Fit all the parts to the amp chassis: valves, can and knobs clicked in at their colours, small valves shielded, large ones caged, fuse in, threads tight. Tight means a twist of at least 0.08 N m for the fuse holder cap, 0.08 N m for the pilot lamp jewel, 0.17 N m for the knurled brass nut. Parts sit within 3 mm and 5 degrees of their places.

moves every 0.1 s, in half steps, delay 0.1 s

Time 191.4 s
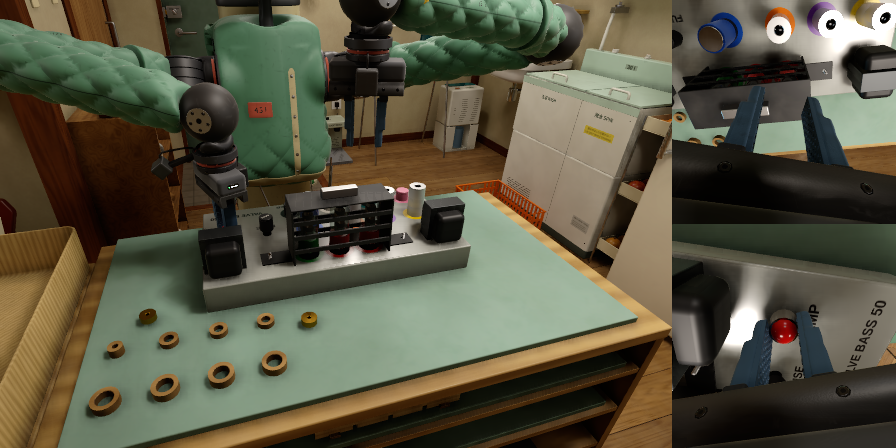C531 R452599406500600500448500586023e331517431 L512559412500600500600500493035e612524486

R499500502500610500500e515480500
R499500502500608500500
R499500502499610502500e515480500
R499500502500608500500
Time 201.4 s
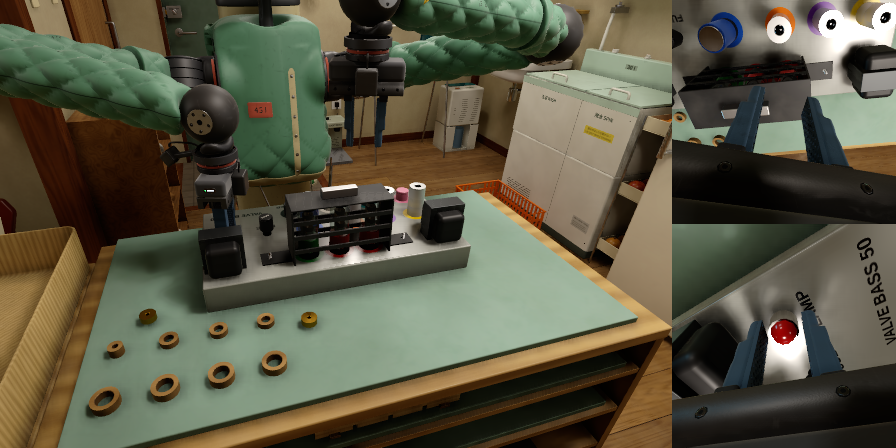C531 R452600406500600500490500600032e331520430 L512559412500600500600500493035e612524486

R499496502500396500500e502524490
R499498502500394500500
R501498503500394500500e502524490
R501498503500394500500
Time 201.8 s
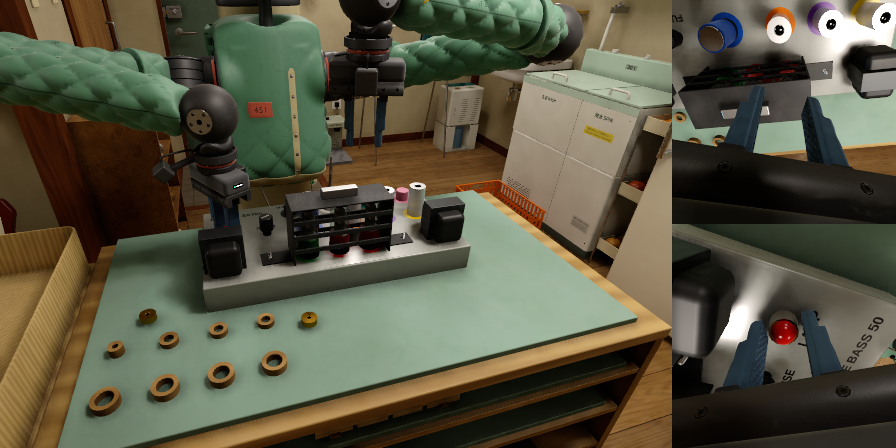C531 R452600406500600500422500562032e329524429 L512559412500600500600500493035e612524486

R501496503500394500500e506520491
R501498503500394500500
R501496503500394500500e504522491
R499498502500392500500
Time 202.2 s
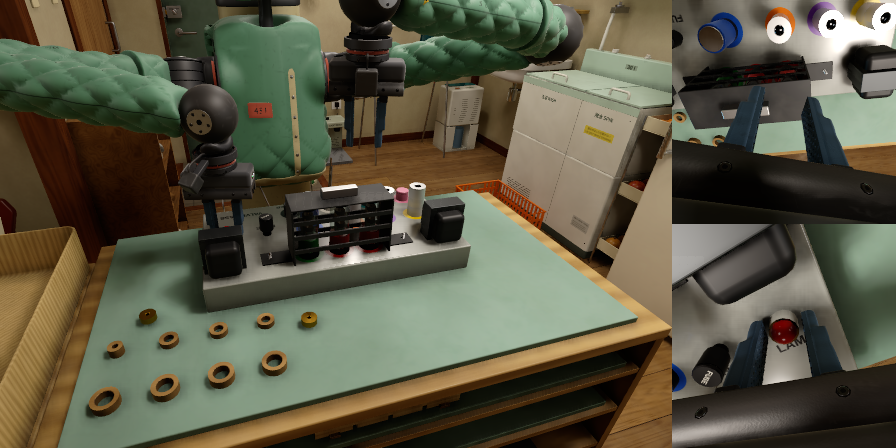C531 R452599406500600500401500487032e329528428 L512559412500600500600500493035e612524486

R500496500500392500500e506518491
R501498503500396500500
R501498503500406500500e507514492
R501498503500422500500
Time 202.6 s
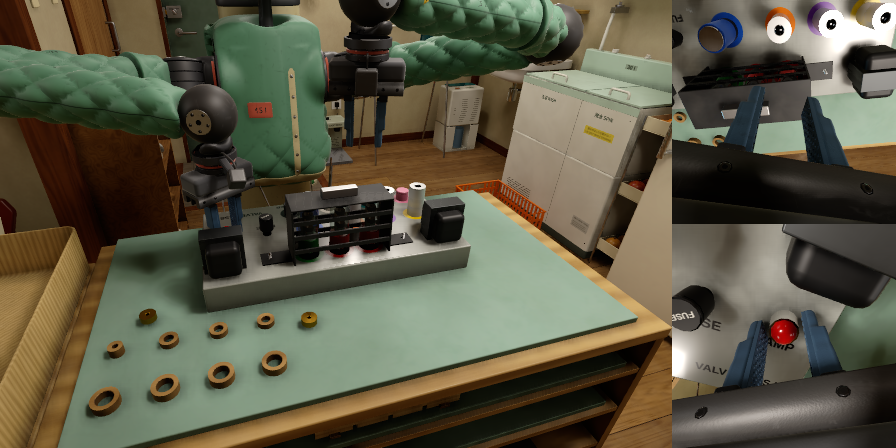C531 R452600406500600500440501420032e328531428 L512559412500600500600500493035e612524486

R501494503498452499500
R501496503497480501500
R499498502499496502500
hold
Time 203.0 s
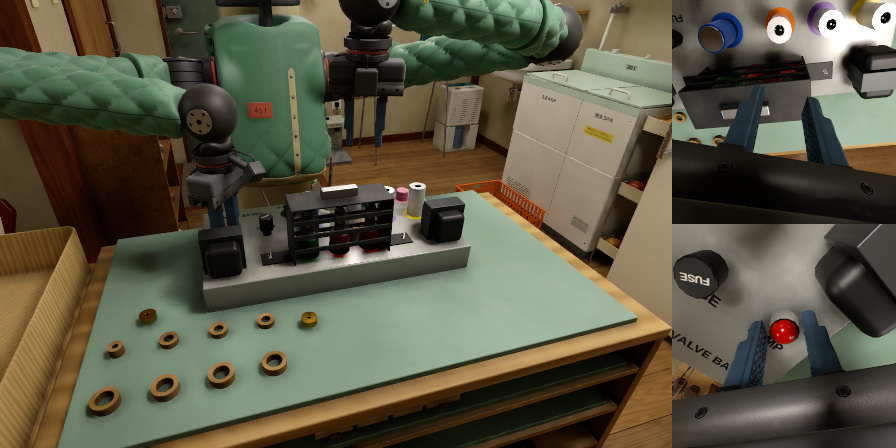C531 R452599406500600500468500405032e328533427 L512559412500600500600500493035e612524486

R501498503500502500484
R501496503500522500500
R501496503500550500500
R501498503500576500500e508492497
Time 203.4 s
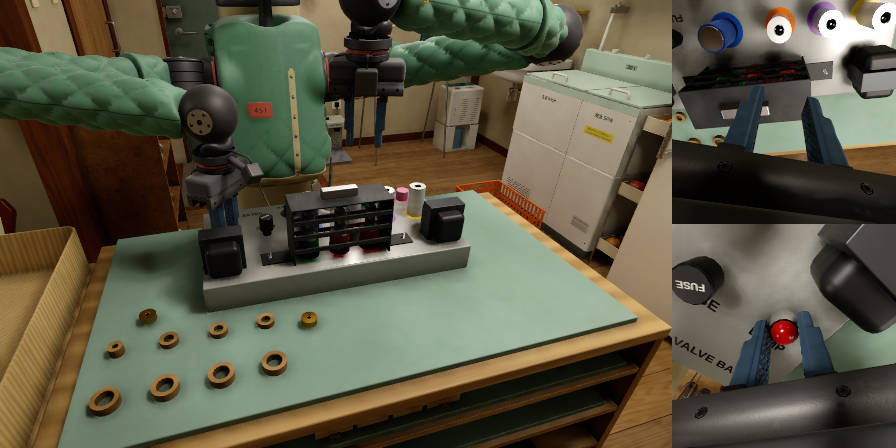C531 R452599406500600500456500410024e328533427 L512559412500600500600500493035e612524486

R501496503500594500500
R501496503500604500500e510488497
R501496503500604500500
R501496503500604500500e510488497
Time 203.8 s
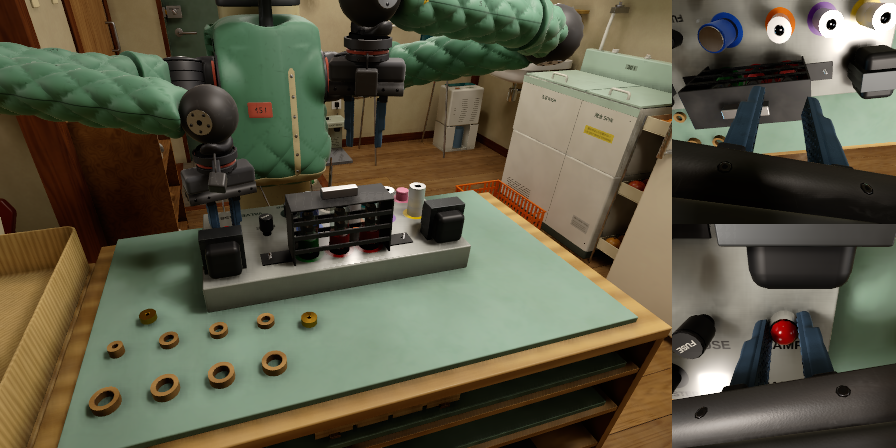C531 R452600406500600500408500461024e329530428 L512559412500600500600500493035e612524486

R501496503500608500500
R501496503500606500500e510488497
R501496503500608500500
R501496503500604500500e512486498
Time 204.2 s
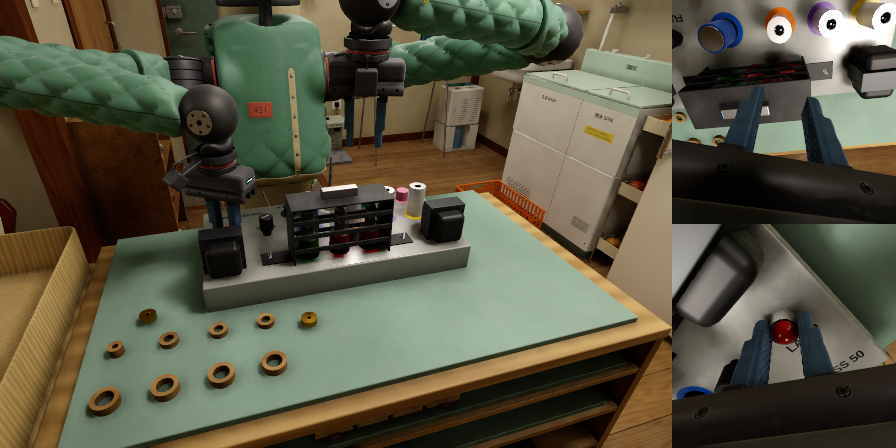C531 R452600406500600500408500540024e329526428 L512559412500600500600500493035e612524486

R501496503500604500500
R501496503500606500500e512486498
R501496503500608500500
R501496503500606500500e513484499
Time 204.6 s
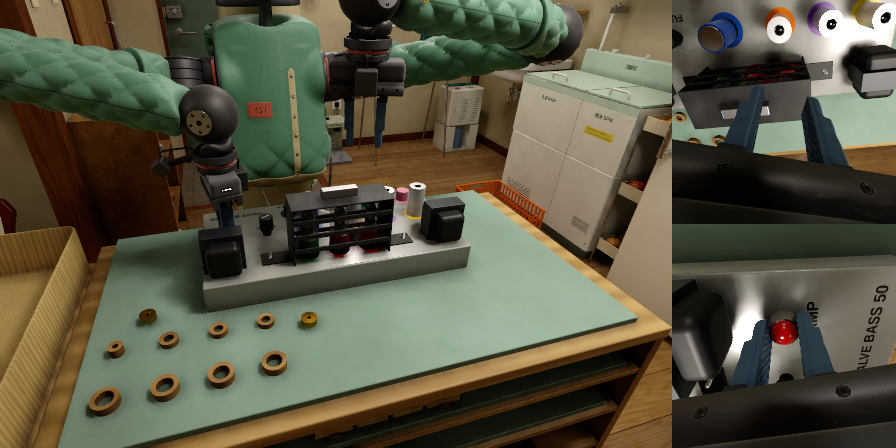C531 R452600406500600500465500594024e330522429 L512559412500600500600500493035e612524486

R501496503500604500500
R501496503500604500500e513484499
R501496503500608500500
R501496503500608500500e513482499
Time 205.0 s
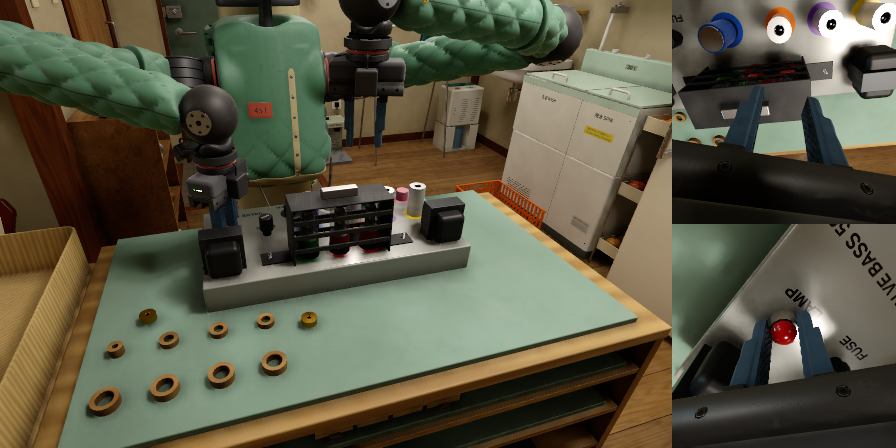C531 R452600406500600500542500591024e331518431 L512559412500600500600500493035e612524486

R501496503500608500500
R501496503500604500500e515482500
R501496503500608500500
R501496503500608500500e517478500
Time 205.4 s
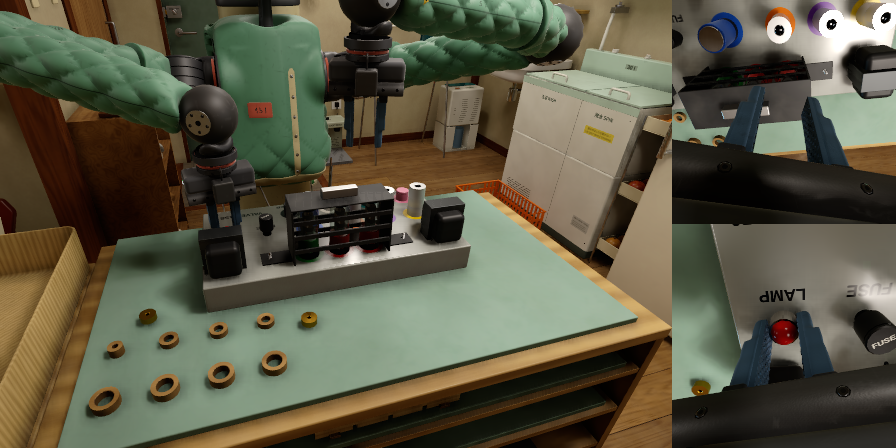C531 R452600406500600500595500531024e332513432 L512559412500600500600500493035e612524486

R501496503500604500500
R501496503500606500500e517478500
R501496503500608500500
R501496503500608500500e521474502
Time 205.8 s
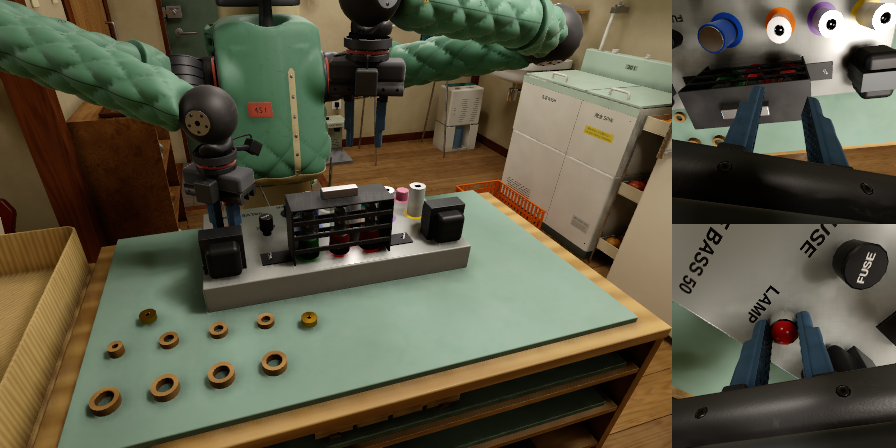C531 R452600406500600500588500453024e334507433 L512559412500600500600500493035e612524486

R501496503500604500500
R501496503500594500500
R501496503500578500510e517482500
R501496503500528500508
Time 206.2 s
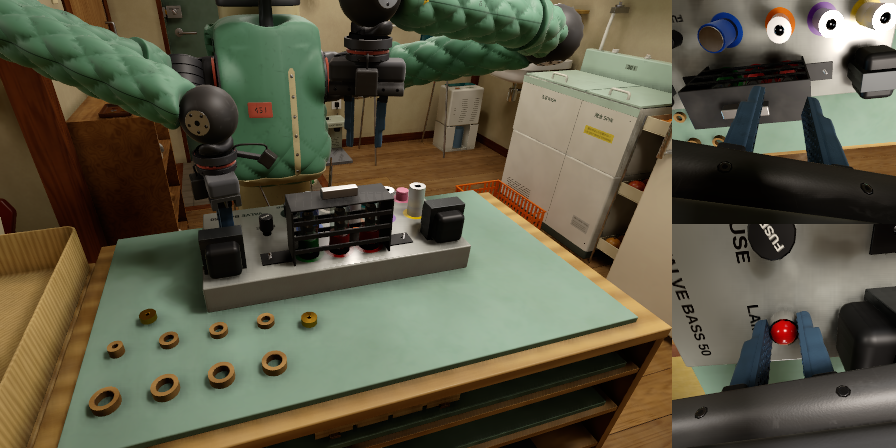C531 R452600406500600500539500408024e337501435 L512559412500600500600500493035e612524486

R501496503500472500500
R499496502500428500500
R499496502500404500500e496534483
R499498502500394500500
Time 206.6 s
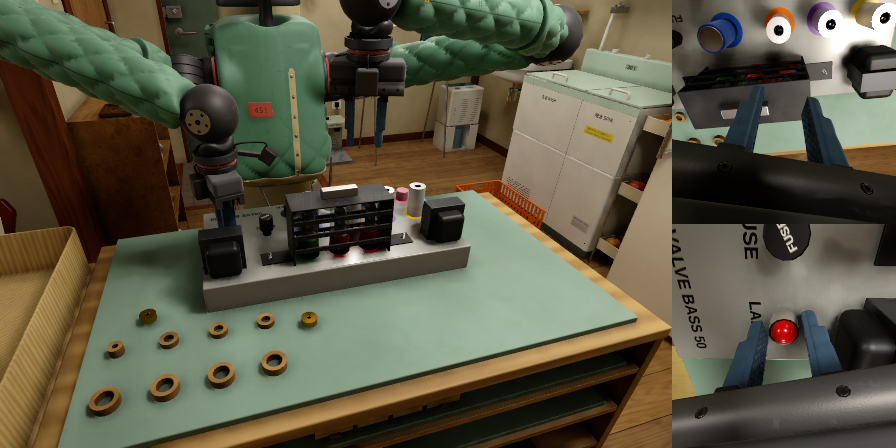C531 R452600406500600500558500418032e336502435 L512559412500600500600500493035e612524486

R499498502500394500500e496536483
R499498502500392500500
R501496503500392500500e498534484
R501498503500392500500
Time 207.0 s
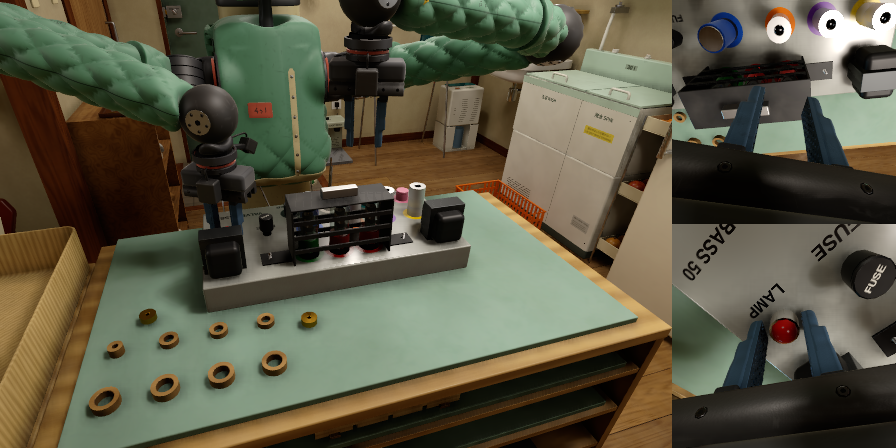C531 R452599406500600500597500476032e334508433 L512559412500600500600500493035e612524486

R501498503500392500500e497530486
R499498502500394500500
R501496503500394500500e501528487
R501498503500394500500
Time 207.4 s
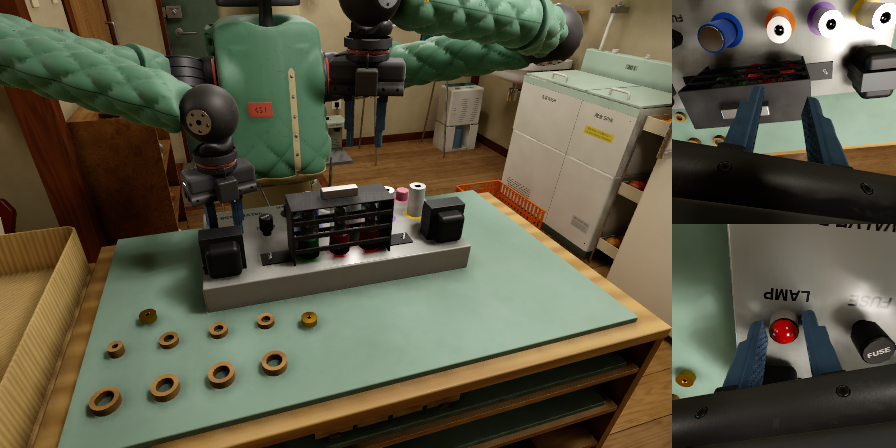C531 R452599406500600500584500554032e332514431 L512559412500600500600500493035e612524486

R501496503500392500500e501526487
R499498502500392500500
R501496503500392500500e502522490
R501500503500402500500 L501498503
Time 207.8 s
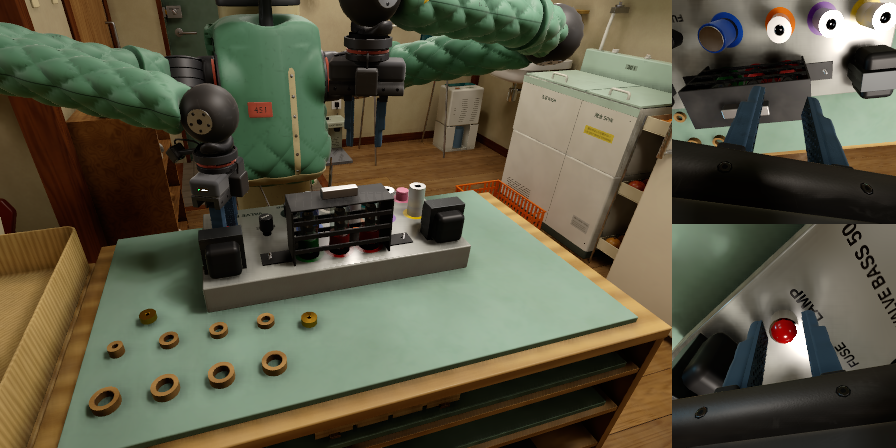C531 R452599406499600500509500600032e331519430 L512559412500600500600500493035e612524486

R501496503500420500500
R499496502500448500500
hold
hold
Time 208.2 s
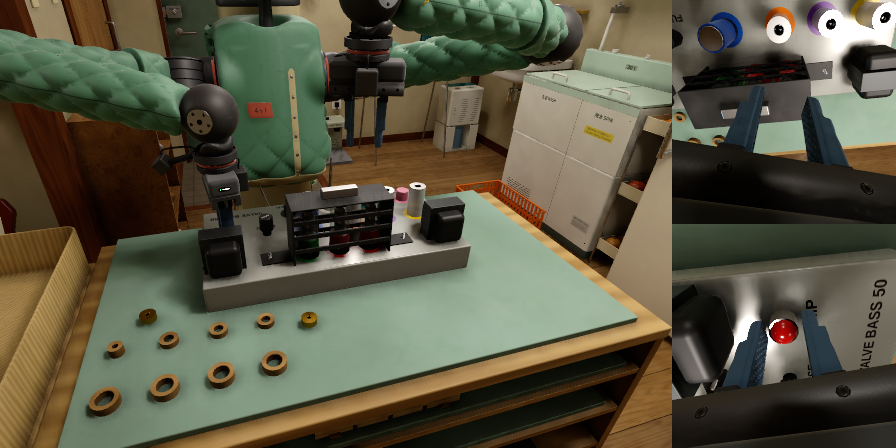C531 R452599406500600500460500592032e330523429 L512559412500600500600500493035e612524486

R501498503500530500478e510494496
R501498503500562500500
R501496503500584500500e512488498
R501496503500600500500
